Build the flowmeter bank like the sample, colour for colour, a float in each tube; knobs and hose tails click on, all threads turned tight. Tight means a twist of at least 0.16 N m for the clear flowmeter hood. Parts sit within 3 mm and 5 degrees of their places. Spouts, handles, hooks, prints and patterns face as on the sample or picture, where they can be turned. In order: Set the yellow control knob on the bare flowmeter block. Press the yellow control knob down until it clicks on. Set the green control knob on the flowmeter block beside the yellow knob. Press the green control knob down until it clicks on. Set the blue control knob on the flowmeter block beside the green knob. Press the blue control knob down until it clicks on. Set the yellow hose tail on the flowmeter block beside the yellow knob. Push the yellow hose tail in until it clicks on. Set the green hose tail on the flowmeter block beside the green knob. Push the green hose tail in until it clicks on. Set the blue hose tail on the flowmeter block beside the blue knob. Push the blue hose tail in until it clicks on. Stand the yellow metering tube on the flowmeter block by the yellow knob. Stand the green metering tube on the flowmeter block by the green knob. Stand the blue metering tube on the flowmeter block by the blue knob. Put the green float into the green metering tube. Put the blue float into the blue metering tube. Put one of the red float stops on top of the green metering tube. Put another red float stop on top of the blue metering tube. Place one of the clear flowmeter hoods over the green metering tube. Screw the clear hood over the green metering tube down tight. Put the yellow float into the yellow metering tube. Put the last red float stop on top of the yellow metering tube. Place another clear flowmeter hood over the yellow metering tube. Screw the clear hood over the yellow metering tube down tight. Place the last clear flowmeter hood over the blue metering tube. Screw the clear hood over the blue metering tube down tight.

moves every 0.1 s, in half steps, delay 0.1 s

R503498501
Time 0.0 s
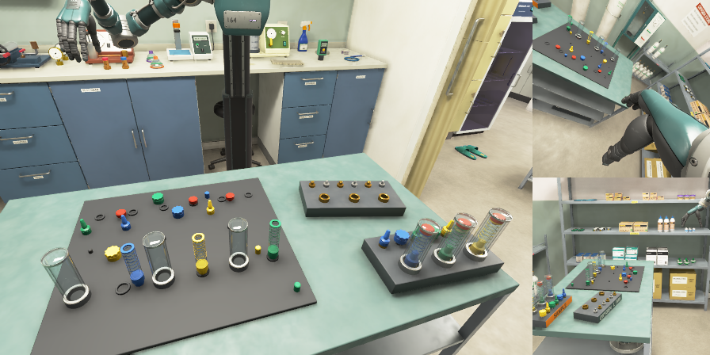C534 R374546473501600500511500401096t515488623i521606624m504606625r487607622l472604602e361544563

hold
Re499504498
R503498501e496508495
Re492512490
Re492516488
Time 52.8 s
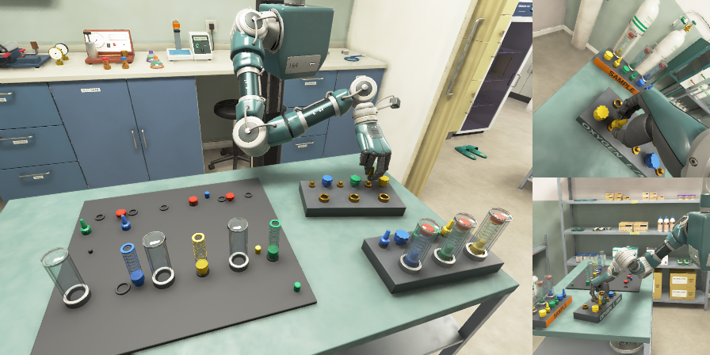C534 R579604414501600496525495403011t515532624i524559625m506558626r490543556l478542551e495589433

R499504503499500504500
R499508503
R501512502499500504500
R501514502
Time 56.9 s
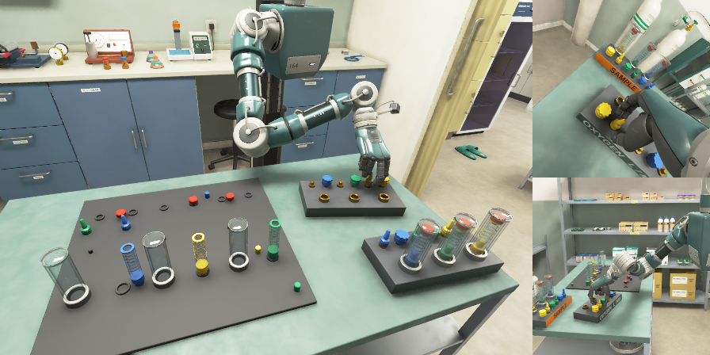C534 R579607414498600495525496403034t515523625i524571626m506571625r490540564l479539558e495590434

R499454503l500500501
R492448494l500500501
R471454478
R449464460
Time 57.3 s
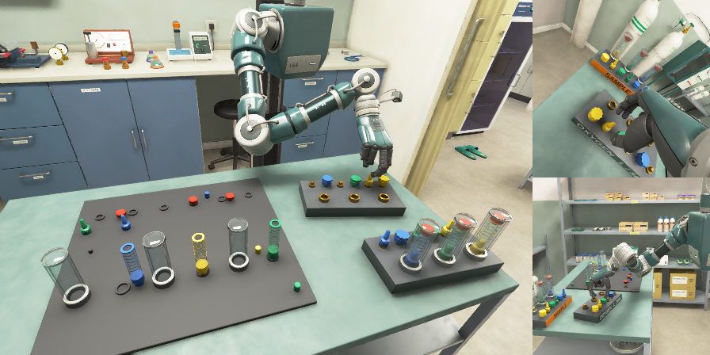C534 R577598413498600495526496403036t515521624i524572626m506572625r490540566l479539559e497587431

R426476449
R415484442500502500500
R410488440e402480491
R408492440
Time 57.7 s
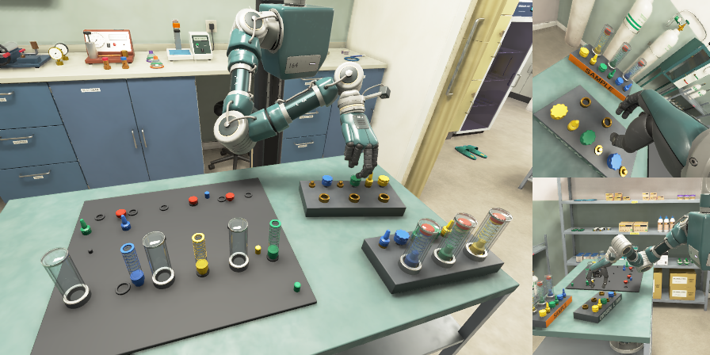C534 R562594402498600496525496403036t515521624i524572626m506572625r490540566l479539560e484584428

R405494446
R404496448
R405496450499502498500
R403498451
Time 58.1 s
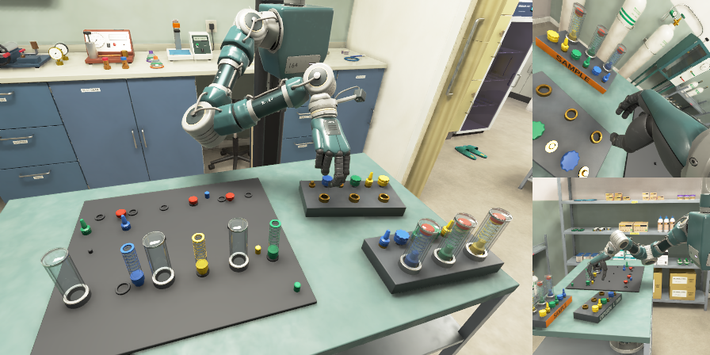C534 R542593390499600496525496403036t515521624i524572626m506572625r490540566l479539560e463579429

R400500454e401460527
R399500456498502501500e403452531
R397500459
R399500463
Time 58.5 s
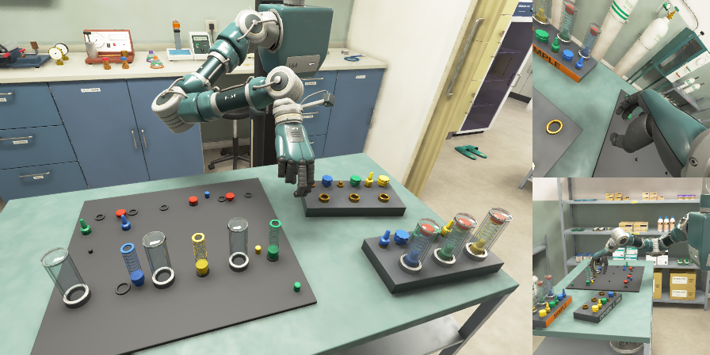C534 R520593380499600495523496403036t515521624i524572626m506572625r490540566l479539560e443571435

R397500465
R396500468
R395502470500502500500
R394504475
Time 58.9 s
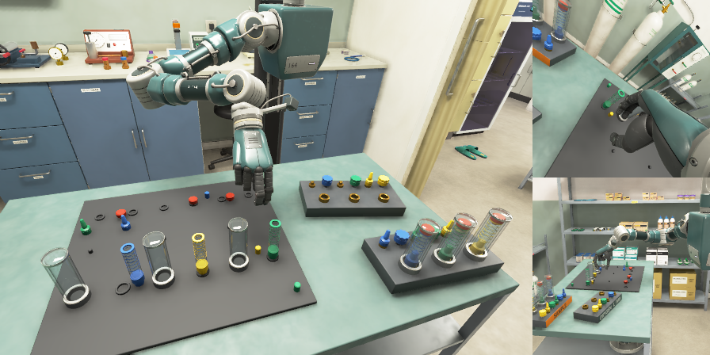C534 R498593372499600495523496403036t515521624i524572626m506572625r490540566l479539560e426559444

R393502477
R394502479
R397502482e491310518
R396502485
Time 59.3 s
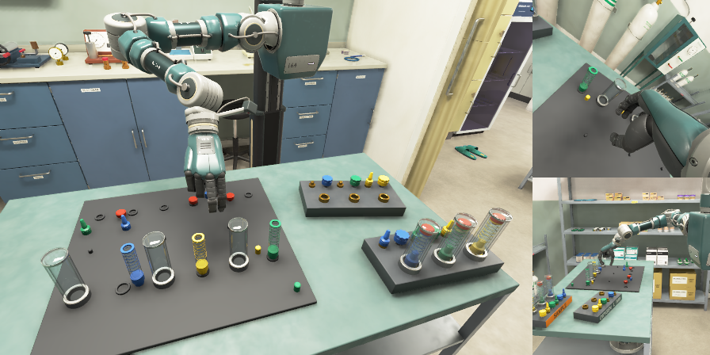C534 R475595367499600496522496402036t515521624i524572626m506572625r490540566l479539560e415530451

R391502489499502498500
R387504492
R389504496
R389504497
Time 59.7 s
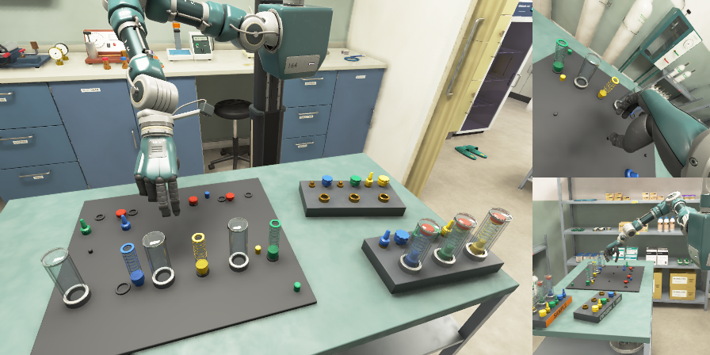C534 R452596365500600496521496402036t515521624i524572626m506572625r490540566l479539560e417506454

R388504500500502500500
R387506504
R391512509500502500500
R396514510
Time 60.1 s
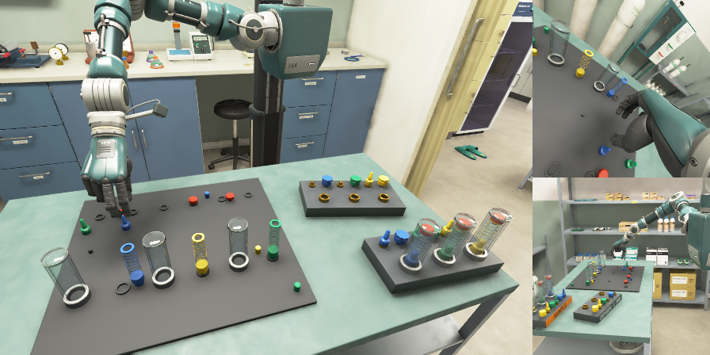C534 R428597365501600496520495402036t515521624i524572626m506572625r490540566l479539560e414506460

R398518511500500500500
R403520512
R424526511
R446528510
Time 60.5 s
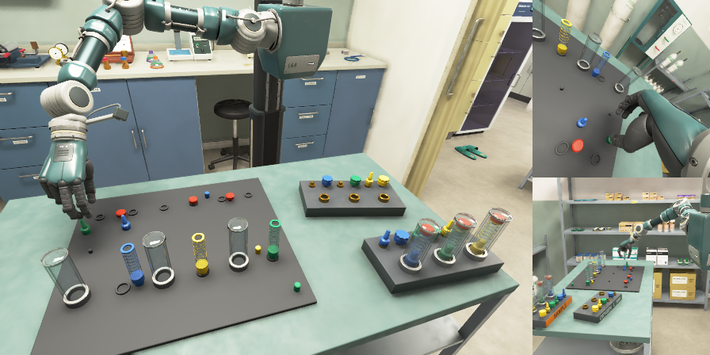C534 R407601366501600495519495402036t515521624i524572626m506572625r490540566l479539560e410515465

R475526506
R491518503
R501510502
hold
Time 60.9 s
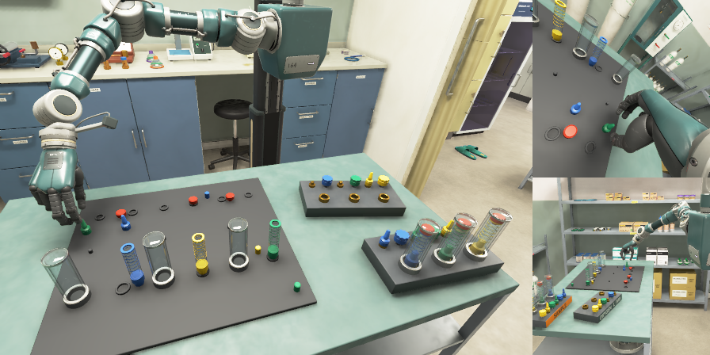C534 R402606367501600495520495402036t515521624i524572626m506572625r490540566l479539560e410520464

hold
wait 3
R503496503
hold
hold
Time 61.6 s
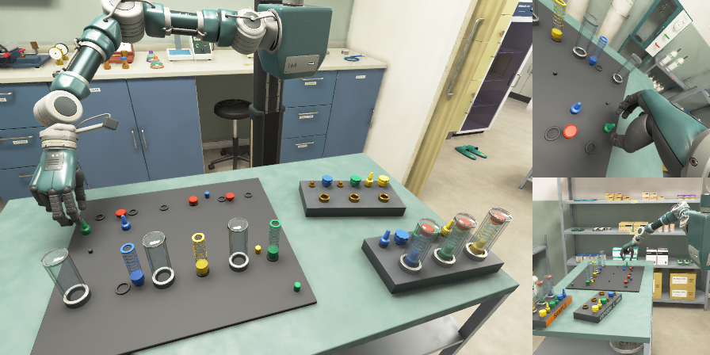C534 R402606367501600495520495402036t515521624i524572626m506572625r490540566l479539560e410520464

hold
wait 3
R504518501t500506500i500494500m500495500
R504538501
R504550501t500505500i500494500m500495500
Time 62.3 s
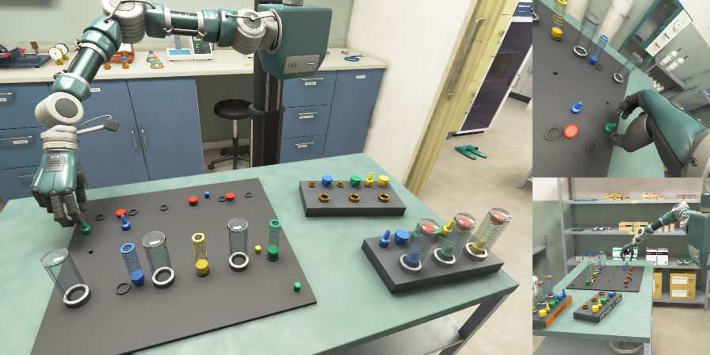C534 R402609367501600495520495402030t515524625i524569626m506569625r490540566l479539560e410520464

R503548501t500505500i500494500m500495500
R503532501t500504500i500494500m500495500
R503514503t500504500i500494500m500495500
Rt500504500i500494500m500495500
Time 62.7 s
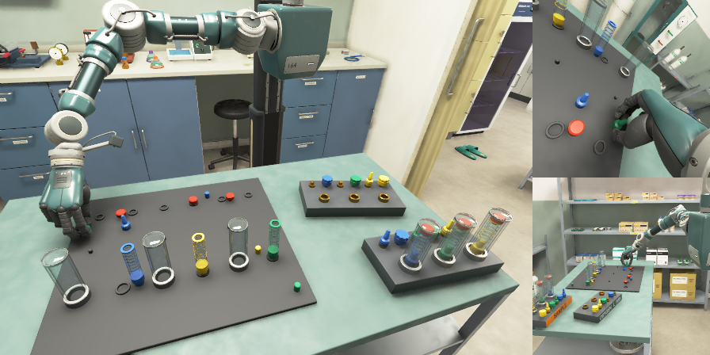C534 R402618367501600495520495402017t515530625i524561626m506563626r490540566l479539560e411525460

Rt500505500i500493500m500495500
Rt501500500i500499500m500494500
Rt501506498i499496498m500498498
Rt501513496i498493497m500496497r500501498l500501498
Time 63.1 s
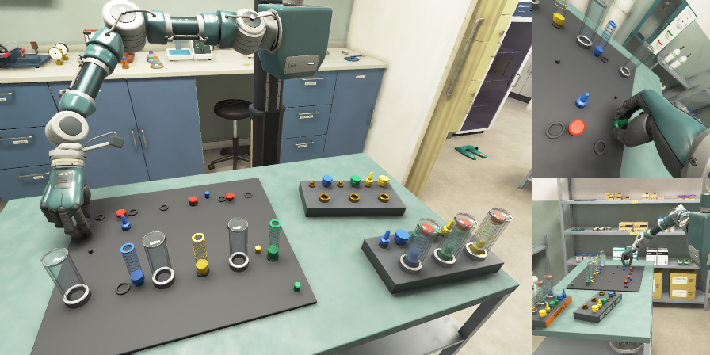C534 R403618367501600495520495402013t515530625i524558626m506558626r490540566l479539560e411525460

Rt501518494i498492497m500495497r500500497l501500497
Ri498492497l501501497
R503498501t502516495i498491497m500493497r500500497l501501497
R503496501r500500497
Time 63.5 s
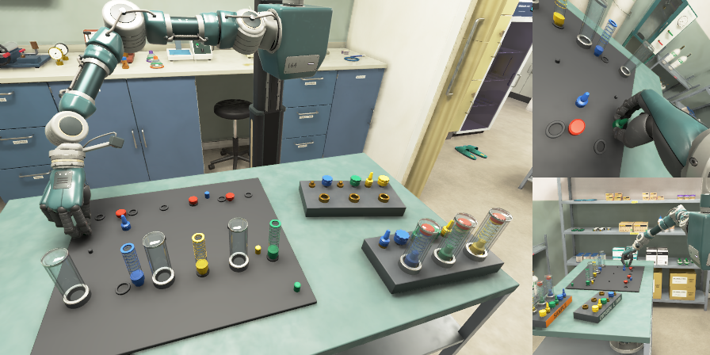C534 R402618367501600495520495402011t514533624i524558626m506559625r491540563l479540556e411525460

R503484503t502516495r500500497l500500498
R505470502i498490497r500500497l500500498
R517456501t502517495l500500498
R537450496i498490496m499492496r499501498l500501498
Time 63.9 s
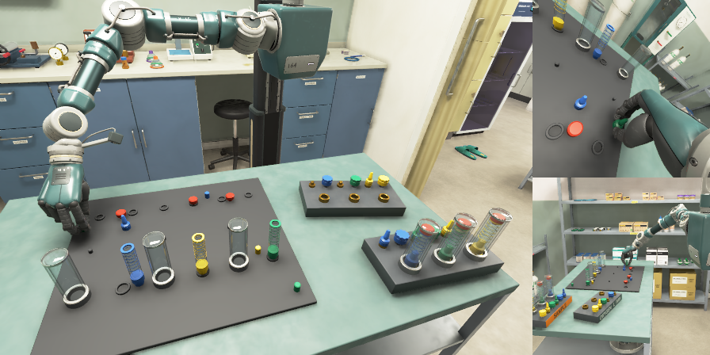C534 R403614367501600495520495402011t514533624i524557626m506559625r491540559l479540554e410524461

R565450493t503517494l500501498
R590456491
R605464492t503518494r500501499l500501499
R612474494500498500500e514470480
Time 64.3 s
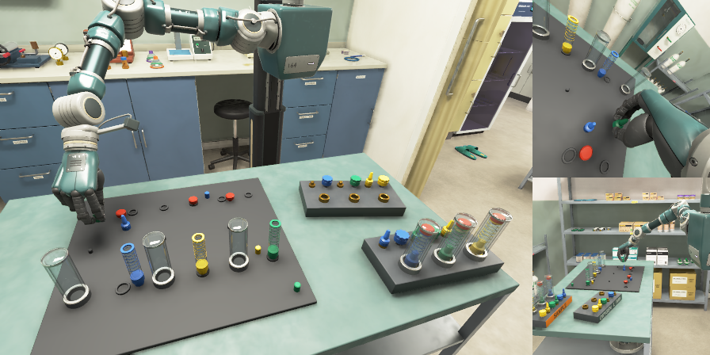C534 R417605365500600495520495402010t515533624i525556625m506559625r490541557l478541552e410517463

R615480497
R616484499t501517494r500501499
R615484503499500498500
R615486508
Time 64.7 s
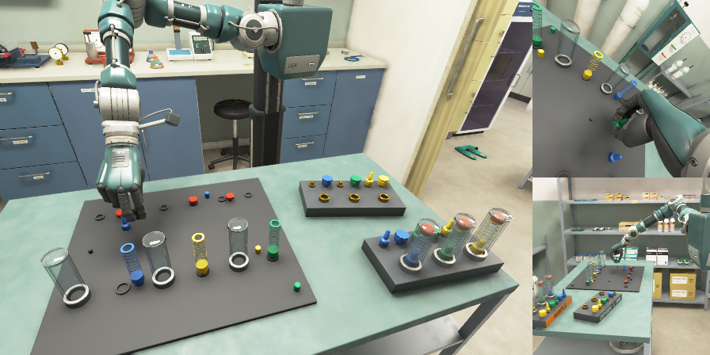C534 R440601364500600496521496402010t515533624i525556625m505559625r490542556l478542551e414510458

R614490512499498498500
R613490515
R612490519
R611490523
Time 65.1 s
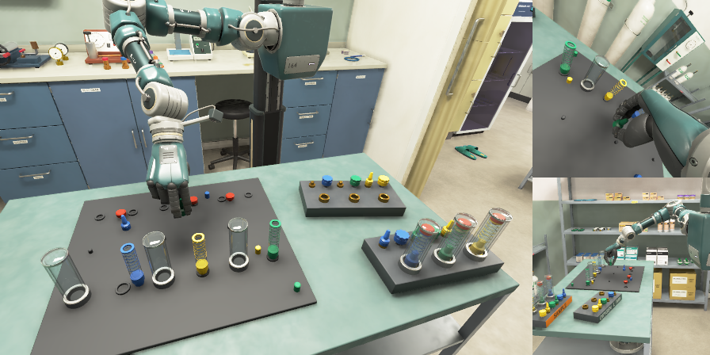C534 R463599366501600496522495402009t515534624i525556625m505559625r490542556l478542551e414517455

R608492527
R607494529500498500500
R606494534
R608494537
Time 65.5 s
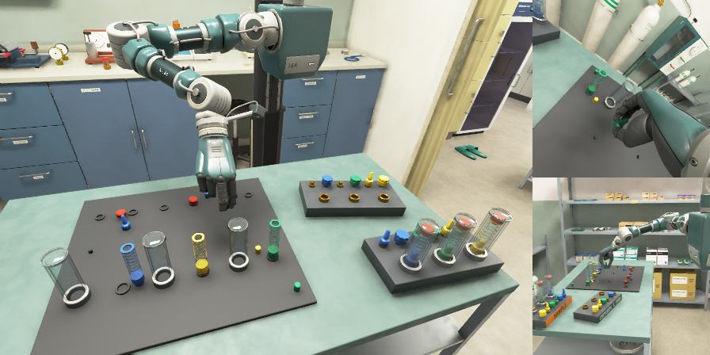C534 R486597371501600496522495403009t515534624i525556625m505559625r490542556l478542551e416535450

R607496542500498500500e545592466
R604498545e555580462
R601496548
R600498553
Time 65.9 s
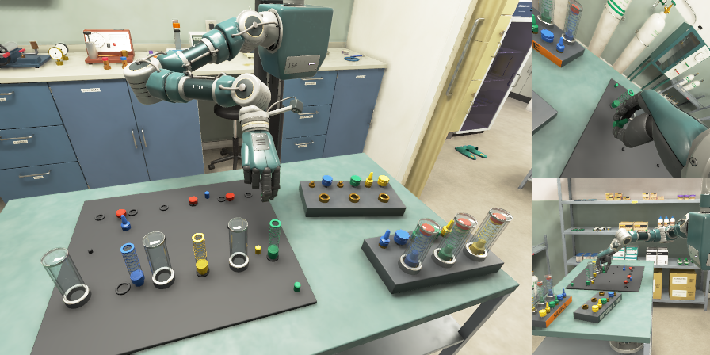C534 R508596379501600496523495403009t515534624i525556625m505559625r490542556l478542551e425555443

R600498557500498500500
R598500560
R596502560
R595504563
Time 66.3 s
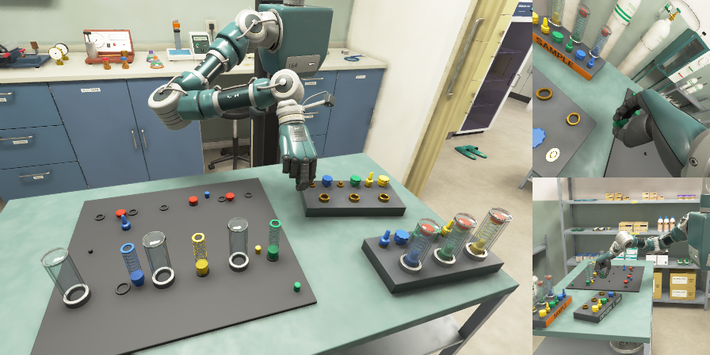C534 R529596390501600495524495403009t515534624i525556625m505560625r490542556l478542551e441569435

R593504568502498499500e588542479
R590506571e587536483
R583512569
R575520565t500516494i498492497r500501500
